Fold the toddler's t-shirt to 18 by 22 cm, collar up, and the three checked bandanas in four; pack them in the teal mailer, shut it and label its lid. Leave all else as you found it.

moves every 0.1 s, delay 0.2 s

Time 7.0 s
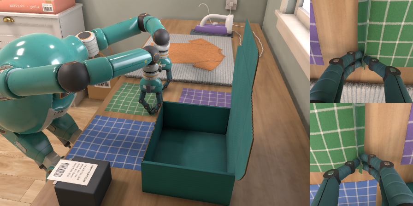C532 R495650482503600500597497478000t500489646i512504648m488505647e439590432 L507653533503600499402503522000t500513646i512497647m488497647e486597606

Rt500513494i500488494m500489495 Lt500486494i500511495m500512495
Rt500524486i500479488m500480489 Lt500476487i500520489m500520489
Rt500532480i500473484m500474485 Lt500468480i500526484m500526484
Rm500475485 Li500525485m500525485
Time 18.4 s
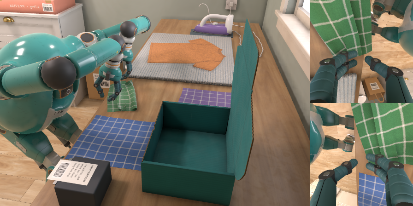C532 R450642494478597505597523488014t500484645i512516646m488516646e432583423 L456644544477597505404476512013t500515645i512484646m488485646e481602614

R520501501500494494500t500494503m500504502e503499506 L507501497501494495500t500506502m500497501
R520501501499494493500m500507503e503498507 L508502496500494495500i500495502
R521503502499492492500e503498507 L509503496499494495500
R522505502499492492500i500501501 L510504496499493494500
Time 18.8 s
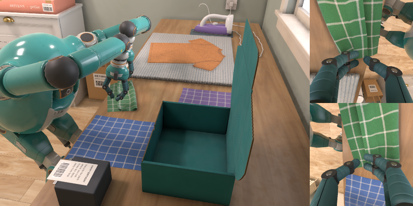C532 R459642494486599503599514497012t500485645i512514646m488514646e433583426 L460645543483599504401483503013t500515645i512485647m488486646e482602613

R520507502499492491500 L508506496500493494500
R515510502499492492500 L506508497500493495500
R508512501499494494500 L504510498500494496500
R502513501500497497500 L501512499500496496500
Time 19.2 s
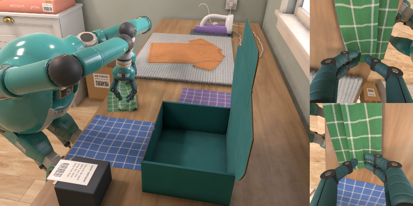C532 R468645495498600500600502509014t500484646i512515647m488515647e435584428 L463648541491600502401491493014t500516645i512485646m488485646e483602612

R500512500500499499500e501504498 L500512499500498497500e507522494
R500510499 L500510500500498498500e510541491
L501506501e507535494
Le502514498
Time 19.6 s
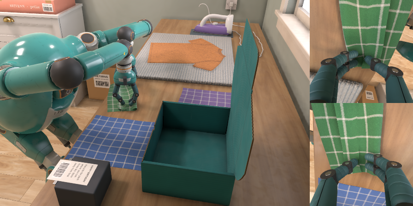C532 R469650495501600500599499512014t500484646i512515647m488515647e435586428 L464652540496600502401496488014t500516645i512485646m488485646e485612610

L500502501500500500500i500498501m500499501
Lm500498501
R500501500
Li500497502
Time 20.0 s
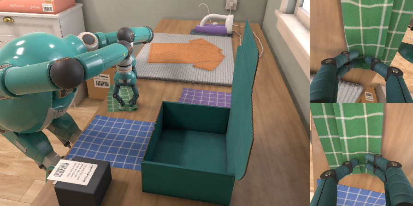C532 R469651495501600500599499512014t500484646i512515647m488515647e435586428 L464652541496600501401496488013t500516645i512486646m488486646e485615610

R501500500500501500500 L502502500500501500500m500497502
R501500499500503500500 L505502499500503500500i500496502e500498501
R502501498500505500500t500499500 L508502498500505500500i500495502m500496502e499493501
R502500497500506500500 L512502498500507499500e498493502
R503500496500507500500 L514502497500508499500i500494503m500495502
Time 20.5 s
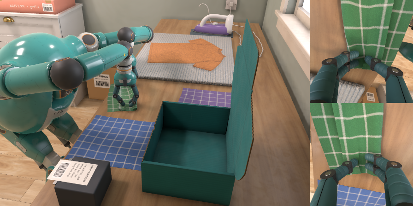C532 R469651495501600500600499508014t500484646i512515647m488515647e435586428 L466652540497600501400497492012t500516645i512487646m488487646e485614610

R502501496500508500500 L515502497500508499500i500494502m500495501
R502501496500508500500 L516502497499508499500m500495502
R502500496500508500500 L516502496499509499500i500494502m500495502
R502501496500508500500 L515502495500509499500i500494502e502499498
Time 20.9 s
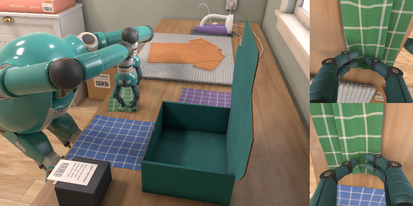C532 R470651493501600500600499497015t500483646i512515647m488515647e435586427 L472652539499600500400499503014t500516645i512486646m488485646e485614610

R502501496500508500500 L515502494500508499500m500495501e501493499
R502500496500508500500 L514502494500508499500e501494499
R502501496500508500500t500501500 L513502494500508499500e502499497
R501501497500506500500 L510502495500506500500e503504495
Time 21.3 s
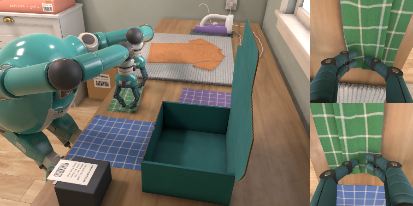C532 R471650491501600500599499484015t500483646i512515647m488515647e434585426 L478652537501600500401501515016t500516645i512484647m488483647e486612609

R501500498500504500500 L508502496500504500500i500496501m500498501
R500500499
Rt500499500 L502502499500501500500m500499501
L501502500i500497501
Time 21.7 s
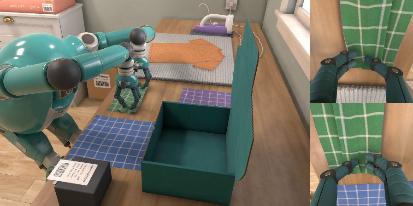C532 R471651490501600500598499478014t500484645i512515647m488515647e434585425 L481652535501600500402501521016t500516645i512483647m488483647e487613607

hold
Rt500497500i500503500m500503500 Lt500505501i500493501m500495501
R499501500t500487500i500512500m500512500 L499502500t500515500i500483500m500484500
R498501500t500476500i500520500m500520500 L498502501t500526500i500472499m500473500
R497500501t500466498i500525500m500525500 L497502501t500536498i500462497m500463498
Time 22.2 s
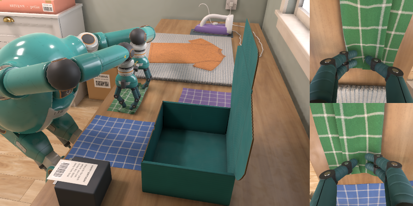C532 R471651490501600500598499478022t500480645i512519647m488519647e434585425 L481652535501600500402501522022t500520645i512480647m488481647e487613607

R497500501t500460495i500530499m500531499 L498502501t500542496i500456495m500457495
R498500501t500471497i500525499m500527499 L498502501t500537494i500461493m500462493
R498500500t500492500i500515499m500517499 L497501501t500527494i500471493m500479495
R497500501t500505503i500505500m500505500 L496500500t500509498i500500501m500505502
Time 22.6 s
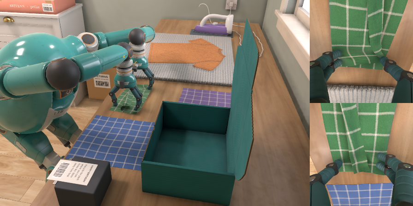C532 R469651491501600500598499478095t500439643i512550647m488551647e433585425 L480653535501600500402501522110t500563642i512436643m488436644e486613608

R496500501t500509503m500499500 L497499500t500489504i500516505m500515505
R496500501i500499500m500497500 L497500501t500483506i500519506m500515505
R497500501 L497500501t500485504
R497500501i500499500 L497500500t500488503i500509502m500508501
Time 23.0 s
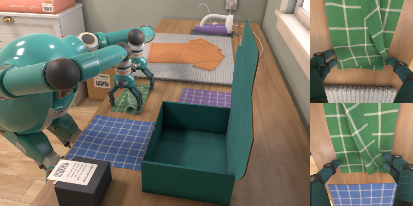C532 R468651491501600500598499478094t500444645i512555646m488555646e433585425 L478653536501600500402501522105t500563643i512440645m488442646e486613608

R497500500 L497500500t500477502i500516502m500516501
R497500500 L497501501t500466499i500525500m500525499
R497501501 L498502501t500469497i500523499m500523499
R497501501 L498502501t500480496i500516498m500516498
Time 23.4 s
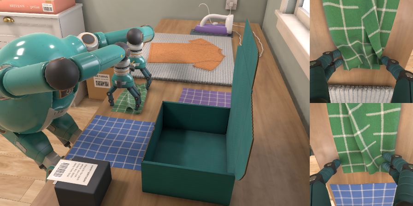C532 R466651491501600500598499478092t500445646i512554646m488554646e433584424 L477652536500600500402500522068t500543646i512457648m488458647e486613608

R498500501 L497502501t500494498i500508498m500508498
R497499500 L496501500t500493499i500512498m500511498
R497500500 L497500500t500498500i500508499m500507499
R497500501 L497500501t500500501i500504500m500504501
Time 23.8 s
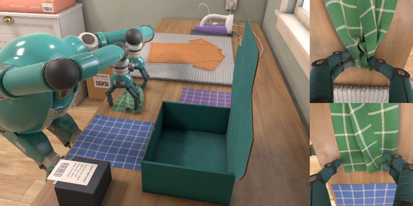C532 R465651491501600500598499478092t500445646i512554646m488554646e433584424 L476653536501600500402501522032t500523643i512473645m488475645e486613608

R497500501 L497500501t500501501i500501501m500501501
R497500501 L497500501t500502501m500500501
R497500500 L497500500i500500501
R497500500 L497501500
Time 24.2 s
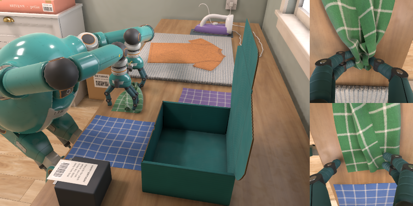C532 R464651492501600500598499478092t500445646i512554646m488554646e433584424 L474653537501600500402501522027t500522644i512478646m488479646e486612608

R497500501 L497501501t500502501
R497500501 L496501501
R497500501 L496501501t500502501
R497500500 L497501501m500499501
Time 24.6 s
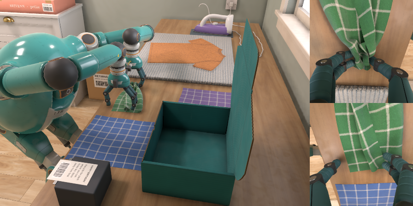C532 R463651492501600500598499478092t500445646i512554646m488554646e432584424 L473653537501600500402501522028t500523644i512477646m488479646e486612608

R497500500 L497501501t500502501
R498500501
hold
R500500500
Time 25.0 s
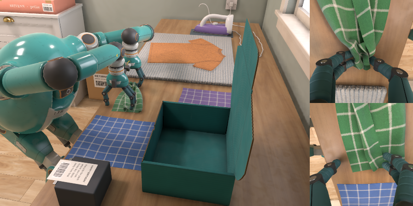C532 R461651492501600500598499478092t500445646i512554646m488554646e432584424 L472653537501600500402501522029t500524644i512477646m488478647e486612609

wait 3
R500497500t500507500i500492500m500491500 L500499500i500499500
R500494500t500511500i500487500m500487500 L500495500t500503501i500498500m500498500
R500490500i500488500m500487500 L500491500t500504501i500496500m500495500
R500488500t500507499i500488500m500487500 L500488500t500504500i500495500m500494500
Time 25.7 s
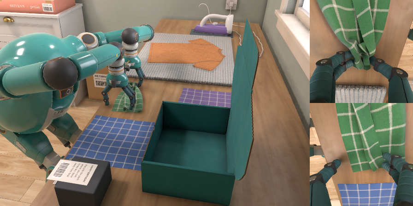C532 R461650492501600500598499478085t500448646i512550646m488550646e432583424 L472652537501600500402501522030t500524645i512477646m488478647e486612608

R500487500t500504500i500488500m500488500e496490501 L500486500t500503500m500496500
R500487499t500505500i500488500m500488500 L500486501
R500487498t500507500i500495500m500495500 L501486503e497487504
R500488497t500512500i500495500m500495500 L502486506e493481508
